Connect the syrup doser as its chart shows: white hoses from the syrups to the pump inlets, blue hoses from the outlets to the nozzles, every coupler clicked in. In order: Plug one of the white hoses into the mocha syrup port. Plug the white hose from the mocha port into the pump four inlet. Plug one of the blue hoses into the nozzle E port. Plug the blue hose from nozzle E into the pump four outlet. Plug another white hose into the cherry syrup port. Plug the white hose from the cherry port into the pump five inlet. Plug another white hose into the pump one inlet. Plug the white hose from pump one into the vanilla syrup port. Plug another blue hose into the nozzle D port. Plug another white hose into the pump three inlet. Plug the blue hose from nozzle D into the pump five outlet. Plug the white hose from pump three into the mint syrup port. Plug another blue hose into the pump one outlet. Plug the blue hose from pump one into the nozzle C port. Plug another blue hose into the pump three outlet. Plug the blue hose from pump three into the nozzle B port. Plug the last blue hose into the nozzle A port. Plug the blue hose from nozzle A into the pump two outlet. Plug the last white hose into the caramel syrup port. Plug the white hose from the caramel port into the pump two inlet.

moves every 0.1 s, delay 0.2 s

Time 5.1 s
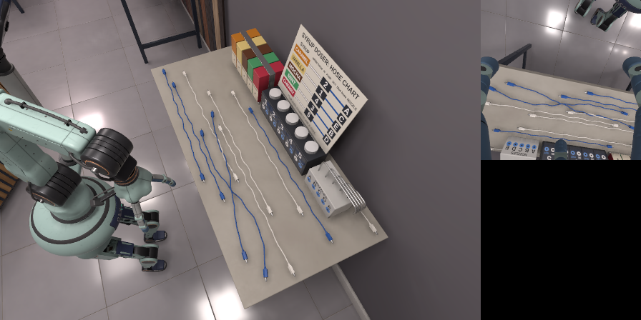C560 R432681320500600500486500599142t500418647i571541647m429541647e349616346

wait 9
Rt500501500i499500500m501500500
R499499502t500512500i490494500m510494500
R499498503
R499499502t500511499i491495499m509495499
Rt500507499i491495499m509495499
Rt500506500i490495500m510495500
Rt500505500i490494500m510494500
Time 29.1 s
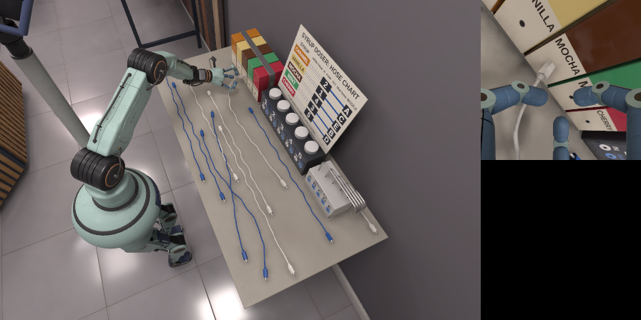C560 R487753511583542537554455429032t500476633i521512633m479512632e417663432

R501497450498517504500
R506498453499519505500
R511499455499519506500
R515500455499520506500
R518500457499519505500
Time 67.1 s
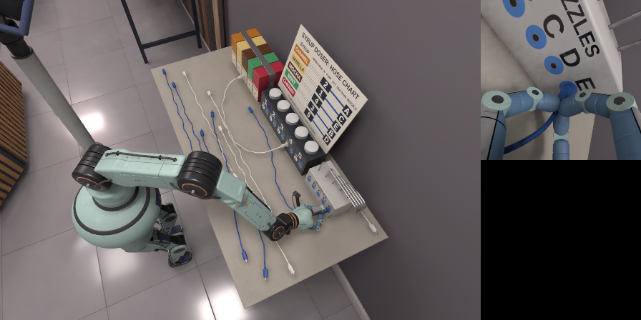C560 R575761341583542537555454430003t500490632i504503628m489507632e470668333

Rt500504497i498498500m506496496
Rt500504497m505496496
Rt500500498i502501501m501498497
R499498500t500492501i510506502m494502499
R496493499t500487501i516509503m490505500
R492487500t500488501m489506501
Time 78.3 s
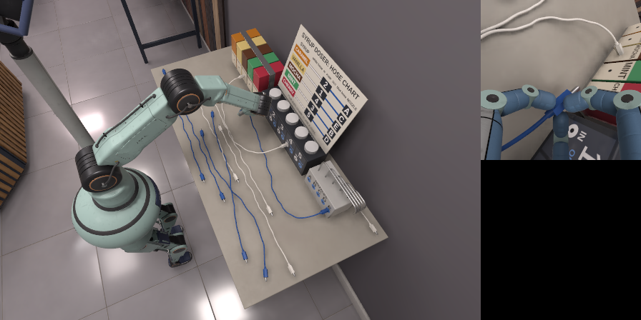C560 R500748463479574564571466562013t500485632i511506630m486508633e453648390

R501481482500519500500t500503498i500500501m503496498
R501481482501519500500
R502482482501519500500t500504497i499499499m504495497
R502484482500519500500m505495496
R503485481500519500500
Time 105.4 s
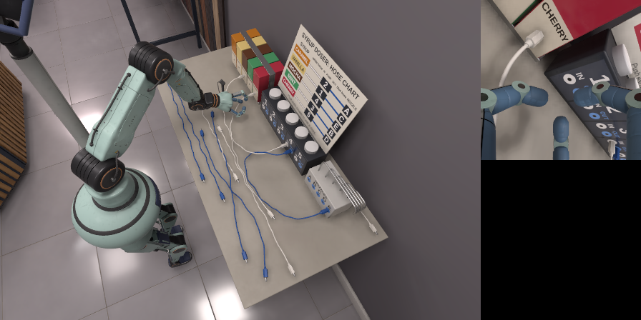C560 R499752468584545530550456426031t500476632i520512633m479512632e428645416

R501499452499519506500
R504500452500519506500
R506501452500520506500
R506501451500520506500
R506501451500519505500
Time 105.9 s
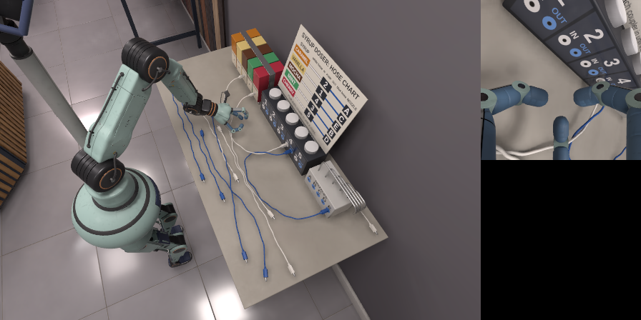C560 R499751440584554502528458414031t500476632i520512633m479512632e428638409

R506501452501519505500
R507500452501519506500
R507500451502519506500
R507501451502519505500
R507501452502519505500
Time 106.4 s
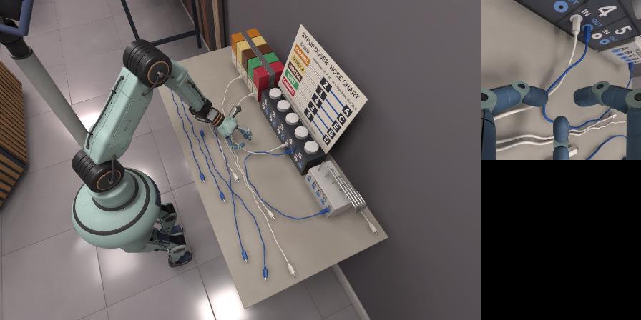C560 R503752413574562475501461408031t500476632i520512633m479512632e432634401

R507500452503519505500
R507500451503519505500
R508502449503519504500
R511504449504518504500
R514507450503514503500
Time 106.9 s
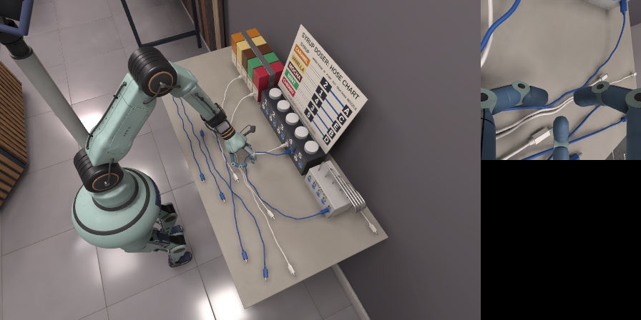C560 R506752386555570455472464411031t500476632i520512633m479512632e438632390

R516509449502511502500
R516511453501508501500
R516511459501504500500
R513509468
R508507479500500500500
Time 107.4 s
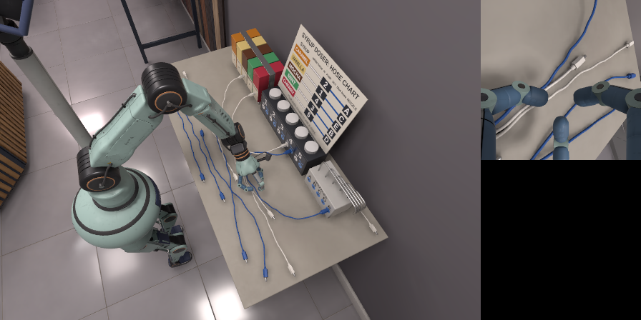C560 R514756360539575447453467418031t500476632i520512633m479512632e448634377

R504504490
R502501497
hold
hold
R505504494
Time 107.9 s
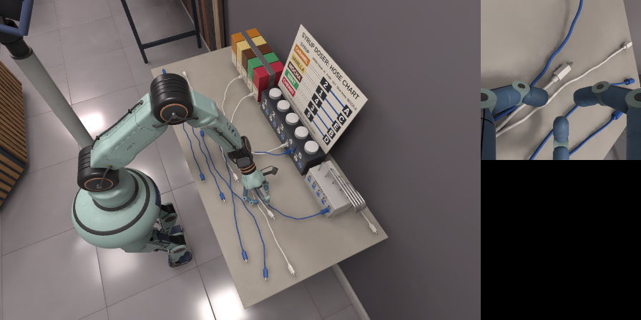C560 R518760350539575447452467419031t500476632i520512633m479512632e452637372

R510507488
R514510483
R515512481
R513516484
R510518489499499499500
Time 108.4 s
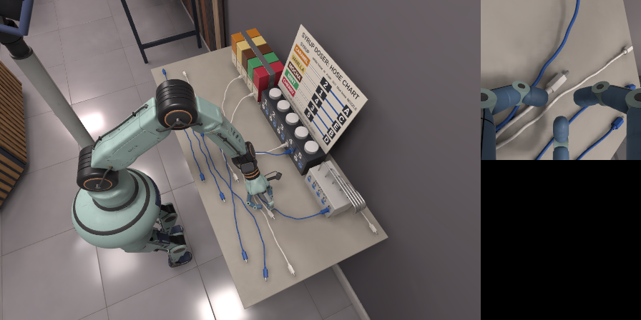C560 R523763344538575447452467419031t500476632i520512633m479512632e455640369

R505516494
R501513498500500500500
R500508500
R500504500t500507500i495497500m505497500
R500504500t500513501i490494500m509494501
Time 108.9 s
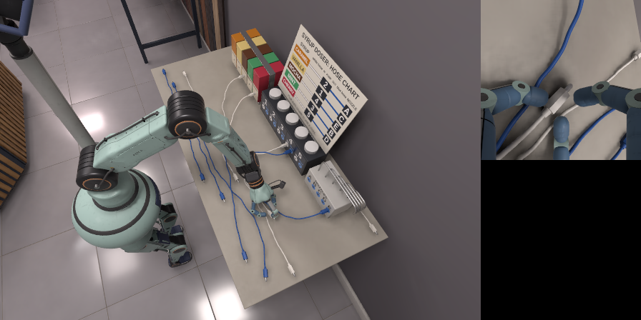C560 R526771340539575447452467419031t500477632i520512633m480513632e461647367

R500504499i490494500m508493501
R500504499t500499500i498499499m499499500
Rt500502497i496498497m504495497
Rt500504497i495497496m506494496
hold
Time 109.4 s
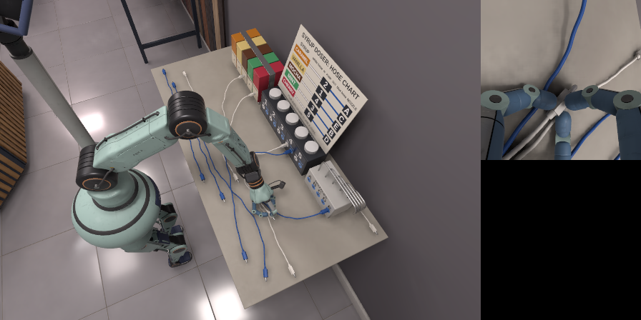C560 R527771340539575447452467419014t500486632i512507632m487510632e461648367

R500502500m505494497
R500500500
R500495500
R500489500
R500483500i500500501m505494497
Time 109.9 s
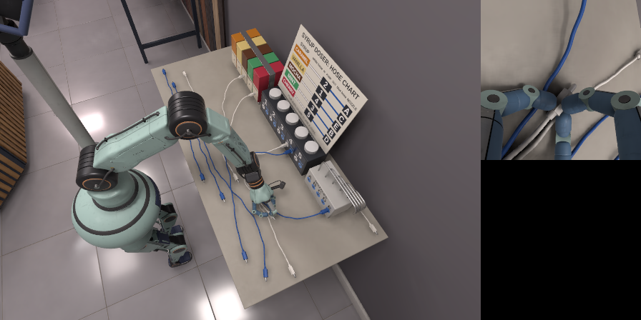C560 R527771340539575447452467419010t500486633i508505629m488510633e461648367

R499479500t500503498m504495497
R500479500
R500482500
R500489499
hold
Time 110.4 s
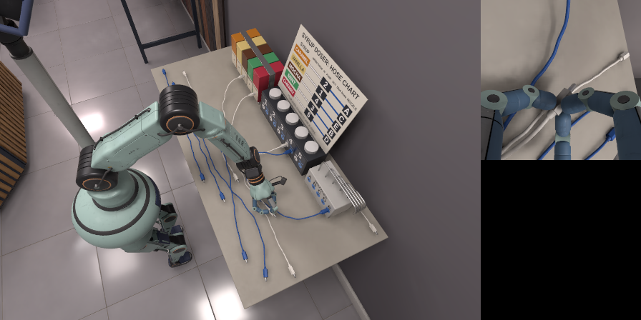C560 R527762340539575447452467419010t500486633i508504630m488510633e457641366

R500500500
hold
R499498501t500504497m505495496
R497490507500497500500t500505497i499499499m505494496
R495481513500494500500
R494476515499489499500m506494496
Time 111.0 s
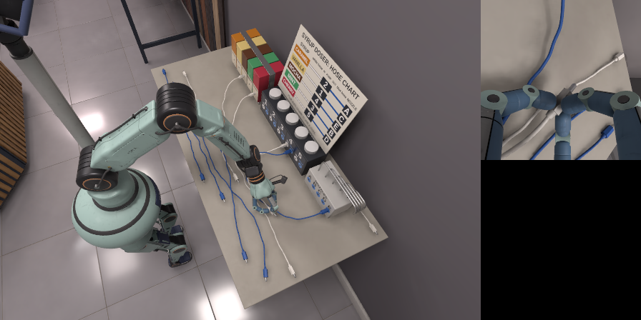C560 R526759340539575447452467419010t500486633i508504630m488510633e455639366

R494476514499484499500
R494478514499482499500
R495480513499481499500i498500500m506494495
R496482514499481500500
R497484514500481500500t500506496i497499499m507493494
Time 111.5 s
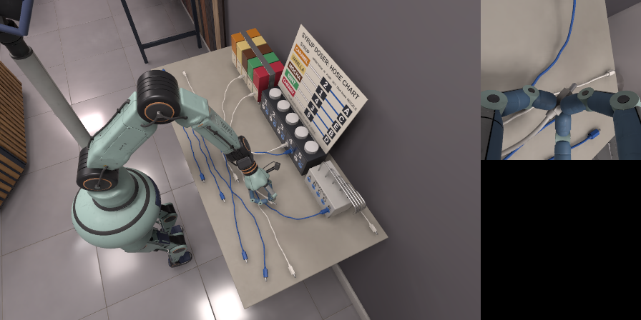C560 R524748348551574456471466410010t500486633i508504629m488510633e445629366

R498485516500481499500t500507496
R500487517500482499500m508492493
R503489520500481499500
R504492520501481498500t500507495
R505495518503483498500t500506496i499499500m507493494
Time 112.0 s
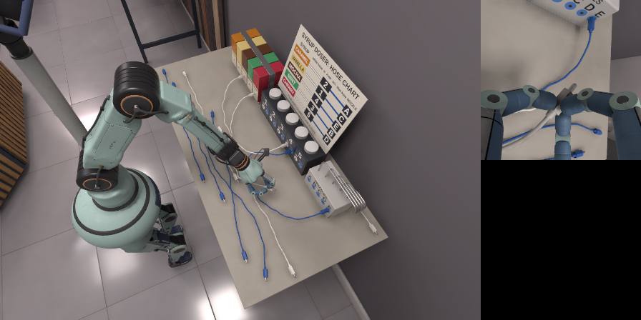C560 R523739357565573476504466406009t500486633i507504629m488510633e436620364

R505498516505484498500t500507495i498499499m508492493
R505500515506486499500
R505501513507487499500
R506501512507488499500i499499500
R506502512508488499500
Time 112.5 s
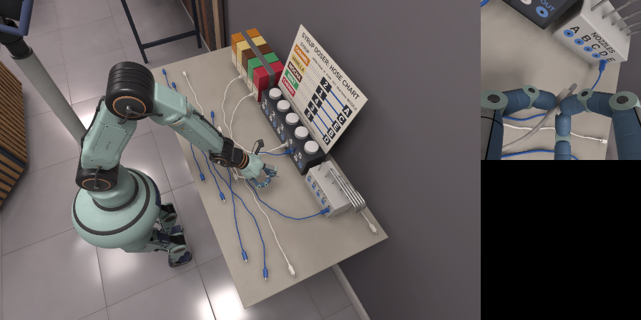C560 R525737367570571501531471410009t500486633i507504629m488510633e434619361

R507503515509486500500
R508504516510485500500
R510507519512485501500
R512510522514487502500
R514515524516491504500
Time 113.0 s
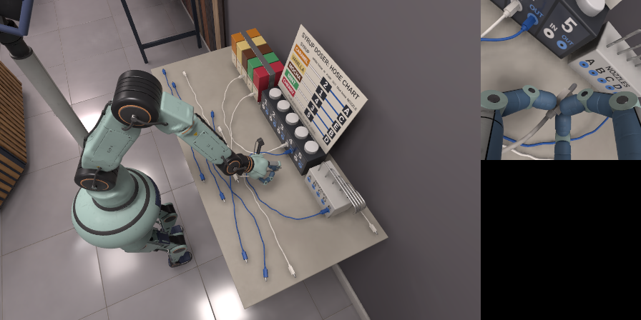C560 R528738376567568529552484416009t500486633i507504629m488510633e439622357

R515519525518496505500
R516524523519498505500
R517528520518499505500
R519531517513500503500
R520532516508500502500i500499501m508491492
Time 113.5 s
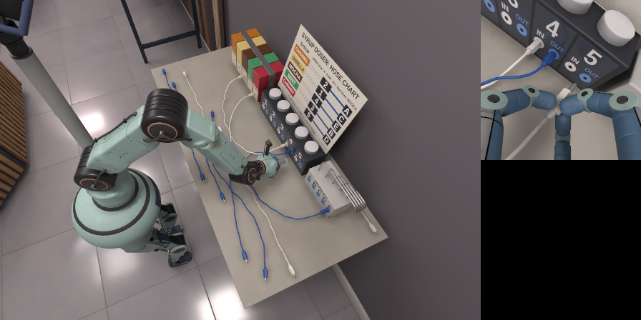C560 R535747389556561556563513423009t500486633i507504629m488510633e453635355

R518526512504500500500
R514519508
R508510504
hold
hold
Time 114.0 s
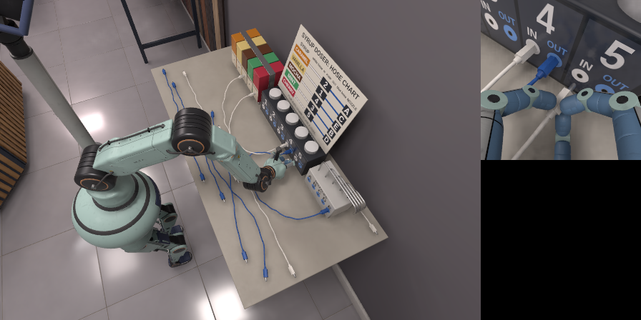C560 R544761397554555564562526426009t500486633i507504629m488510633e465652356

hold
R504499502500501501500t500508494i499498500m510490491
R508498503
R507499503t500509494i498498500m510490490
R505502502
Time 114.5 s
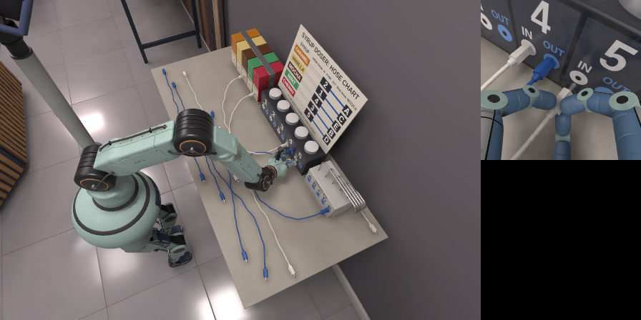C560 R546761398554555564561526426009t500486633i507504629m488510633e466653357

R503503502
R503503502501501499500
R503500501502503497500
R502497500502505494500
R503496500503506493500
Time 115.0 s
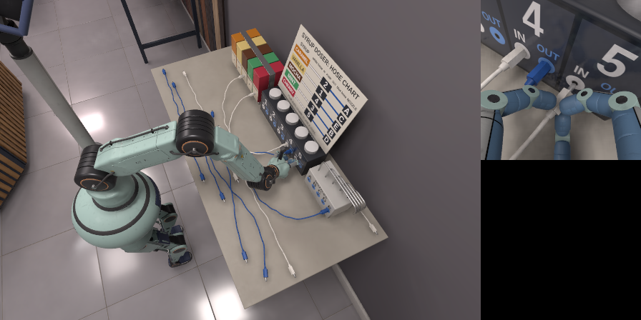C560 R548762399555554564561526425009t500486633i506504629m488510633e467655358

R503498500503506493500
R503499499503505493500
R504498500502505494500
R505499501502504495500
R506499501
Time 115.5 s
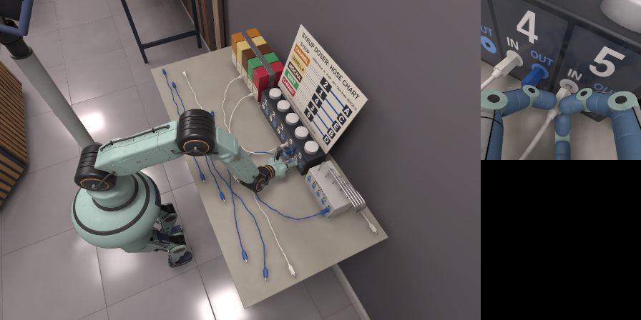C560 R549761398567544560556523421009t500486633i506503630m487510633e467656359

R505499501501501498500
R503499500500501499500
hold
hold
Rt500505497i500499500m505495496
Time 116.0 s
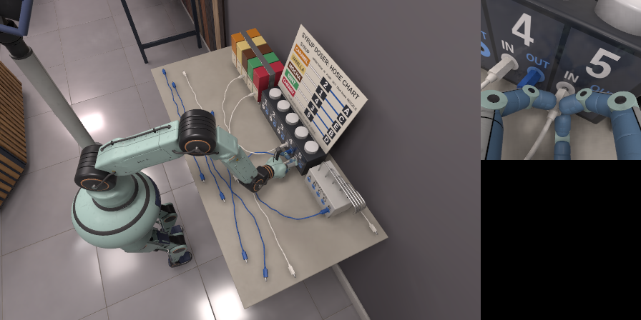C560 R550761399570541559555522419009t500486633i506503630m487510633e467658360

R501499500t500500499i499500500m501500500
Rt500498500i502501500m498501500
R499500500t500496500i504503500m496502500
R495502499500499497500i504502500
R492503499501498494500
R492502499501498494500i504502501m500499500
R494501498500498495500t500507500i500500503m504495500
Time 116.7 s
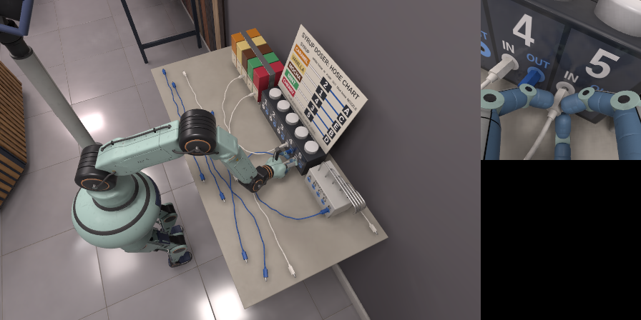C560 R549761398571539559555521419016t500482633i509505630m484512633e468658360

R497501499500499497500m504495499
R500501500t500506499m504496499
Rt500501499i500501500
R502499500t500503498i496498498m504498498
R504499501t500505497i493496495m507496496
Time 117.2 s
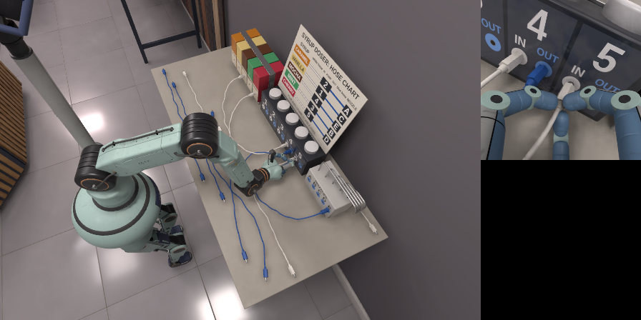C560 R547761398572533561559518421010t500488633i510505633m487507633e469660359

R505498501t500507496i491495494m509495494
R508499503i491495494
R511500504i491495493m509495494
R512500505i492495494
R514499506
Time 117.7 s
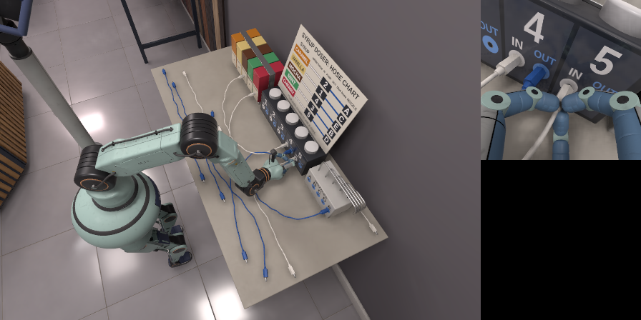C560 R548761398572533561559518421006t500489631i508505632m489507632e469660359

R512499504
R513498504500500499500t500509496i489494493m511494493
R512499505t500510495i488493491m513493491
R511501507t500511494i487493490m515492490
R510502507t500512494
